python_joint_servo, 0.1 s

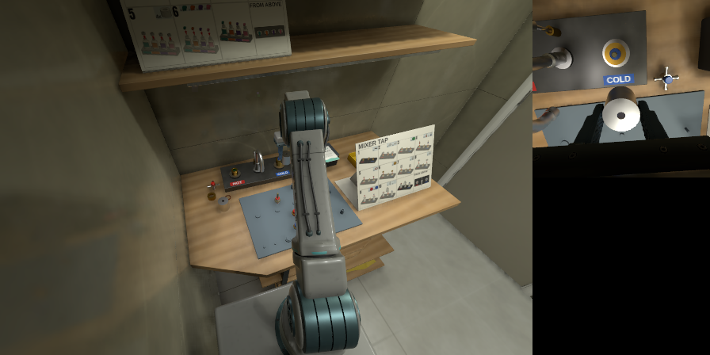R joints 12 50 -7 70 7 60 -20, 676 -172 161, 1 0 -100, 0 -100 0, 45. Torso joints 609. Base. Head -17 46. Camera 0 127 772, 67 -20 -72, -29 -96 0
arm.servo_j([0.201, 0.876, -0.130, 1.217, 0.119, 1.049, -0.346])
arm.gripper.move(0.045)
torso.move(0.609)
base.move(0.000, 0.000, 0.000)
head.move(-0.293, 0.802)

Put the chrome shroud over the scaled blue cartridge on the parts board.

arm.servo_j([0.223, 0.775, -0.126, 1.516, 0.118, 0.859, -0.393])
arm.gripper.move(0.035)
